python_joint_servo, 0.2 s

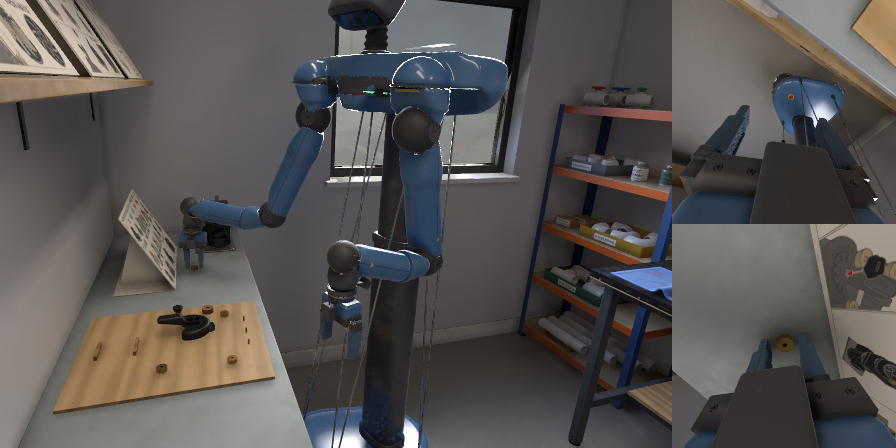R joints 53 17 78 0 -95 -114, 357 -583 883, 0 0 -100, 87 -49 0, 39. L joints 5 -20 131 0 -111 -5, 299 234 954, 0 0 -100, 0 -100 0, 94. Torso joints 789. Base. Camera 880 946 1541, -59 -75 -30, -80 60 4
right.servo_j([0.923, 0.292, 1.363, -0.002, -1.653, -1.987])
right.gripper.move(0.039)
left.servo_j([0.082, -0.353, 2.285, -0.001, -1.930, -0.079])
left.gripper.move(0.094)
torso.move(0.789)
base.move(0.000, 0.000, 0.000)

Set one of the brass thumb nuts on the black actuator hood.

right.servo_j([0.925, 0.295, 1.330, 0.000, -1.628, -1.987])
